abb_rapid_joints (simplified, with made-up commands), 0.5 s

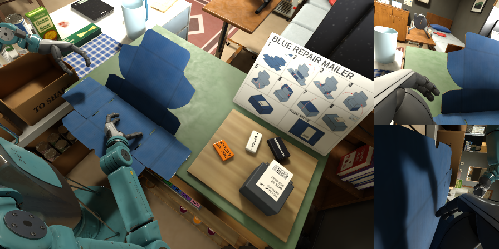R joints 20 37 -60 119 3 -33 -32, 411 -37 15, 80 7 -60, -6 100 5, 96, tips 16 -11 123, 21 98 126, 4 106 125. L joints 6 41 2 111 78 -60 35, 452 232 112, -5 -83 -56, -99 -5 16, 66, tips 15 -6 125, 22 -88 125, 4 -88 125. Torso joints 335. Base. Camera 192 -398 720, 45 23 -86, 59 -81 9
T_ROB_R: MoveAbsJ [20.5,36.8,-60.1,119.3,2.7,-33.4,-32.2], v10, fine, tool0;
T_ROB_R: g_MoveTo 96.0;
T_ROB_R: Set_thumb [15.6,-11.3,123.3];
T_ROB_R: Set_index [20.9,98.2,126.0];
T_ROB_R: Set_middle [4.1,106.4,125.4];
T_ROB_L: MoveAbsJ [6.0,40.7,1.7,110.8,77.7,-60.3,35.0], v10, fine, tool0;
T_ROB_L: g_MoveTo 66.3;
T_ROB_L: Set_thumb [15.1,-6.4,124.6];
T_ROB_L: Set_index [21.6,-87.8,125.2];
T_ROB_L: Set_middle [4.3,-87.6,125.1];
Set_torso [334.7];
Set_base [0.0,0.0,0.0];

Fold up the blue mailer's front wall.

T_ROB_R: MoveAbsJ [25.8,35.8,-62.4,113.4,8.0,-31.4,-33.6], v50, fine, tool0;
T_ROB_R: g_MoveTo 83.5;
T_ROB_R: Set_thumb [23.7,-4.3,125.3];
T_ROB_R: Set_index [27.9,92.1,127.3];
T_ROB_R: Set_middle [4.2,106.2,125.5];
T_ROB_L: MoveAbsJ [6.3,40.7,1.5,110.6,77.6,-60.4,35.1], v50, fine, tool0;
T_ROB_L: g_MoveTo 66.5;
T_ROB_L: Set_thumb [15.2,-5.6,124.9];
T_ROB_L: Set_index [21.1,-87.5,125.7];
T_ROB_L: Set_middle [4.2,-87.8,125.1];
Set_base [-22.8,-0.3,-0.2];
